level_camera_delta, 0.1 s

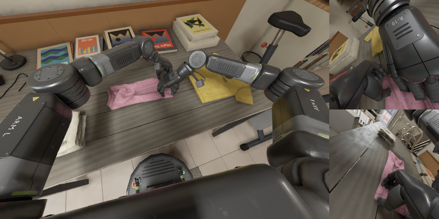R 36 482 338, -5 100 -1, -98 -5 -19, 33, tips 15 23 124, 21 71 125, 4 71 125, -13 71 121, -28 74 109. L 14 481 450, -5 100 -3, -89 -6 -45, 33, tips 15 -23 124, 21 -71 125, 4 -71 125, -13 -71 122, -27 -73 109. Base. Head -12 52. Camera 1241, 3 89 45, 100 -4 0

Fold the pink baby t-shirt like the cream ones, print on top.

R499503499500500500501t500500500i500499500m500500500r500501500l500500500 L500504500500500500500t500500500i500501500m500500500r500500500l500500500 B500500500
